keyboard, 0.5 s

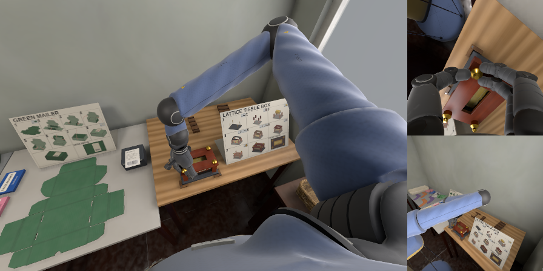R -93 661 358, 0 100 0, -73 0 69, 15, tips 0 -20 158, 15 18 161, -15 17 160. Base. Head -19 48. Camera 1587, 0 75 67, 100 0 0

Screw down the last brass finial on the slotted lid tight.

> d1 f1 z8 thumb 0 -4 0 index 0 5 0 middle 0 4 0
